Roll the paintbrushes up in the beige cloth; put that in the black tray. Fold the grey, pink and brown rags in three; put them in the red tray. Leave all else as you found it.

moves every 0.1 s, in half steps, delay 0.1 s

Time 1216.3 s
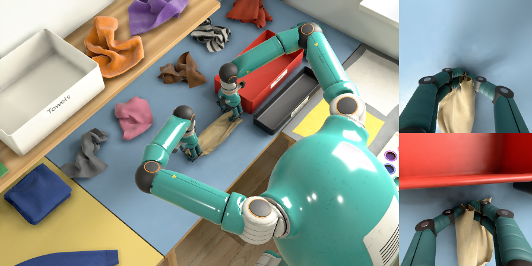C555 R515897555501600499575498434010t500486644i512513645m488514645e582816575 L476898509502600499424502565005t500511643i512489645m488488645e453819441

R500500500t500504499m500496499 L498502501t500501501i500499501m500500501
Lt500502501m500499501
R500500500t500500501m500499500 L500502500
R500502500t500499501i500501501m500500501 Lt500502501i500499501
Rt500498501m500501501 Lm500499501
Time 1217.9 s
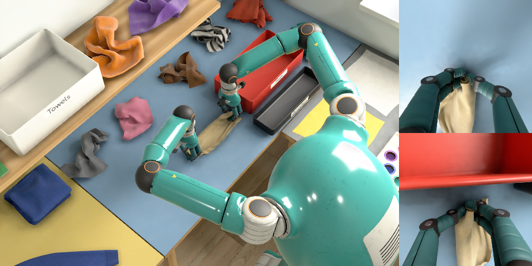C555 R515898554501600499575498434000t500492643i512508644m488510645e582816575 L476898509502600499424502565001t500509643i512492645m488490645e453819441

Rt500503500
R500502500m500496499 Lt500496499m500504499
Li500502500
Rt500503499i500498500m500495499 Li500503500m500504499
Lt500496498m500505499
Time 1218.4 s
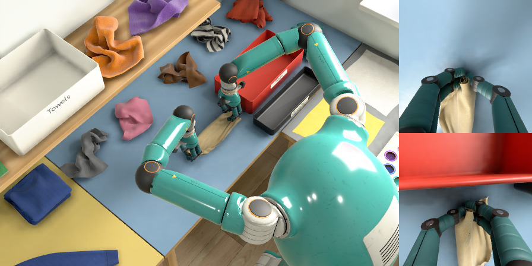C555 R515898555501600499575498434000t500493643i512506645m488509645e582816575 L476898509502600499424502565000t500508644i512492645m488490645e453819441

R500500500t500504499m500495499
Ri500498499 Lt500495498i500503499
Ri500498499m500494498
Rt500504498i500497499
hold
L498500501i500503499
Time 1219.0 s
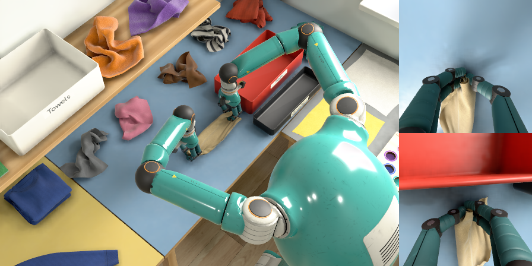C555 R515897555501600499575498434000t500494644i512505645m488509646e582816575 L476898509502600499424502565000t500508644i512493645m488491646e453819441

hold
Lm500505498
L500502500i500503499
hold
hold
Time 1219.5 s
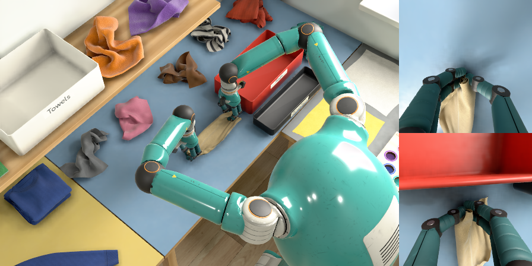C555 R515897555501600499575498434000t500493644i512505645m488509646e582816575 L476898509502600499424502565000t500508644i512493645m488491646e453819441

hold
hold
hold
hold
hold
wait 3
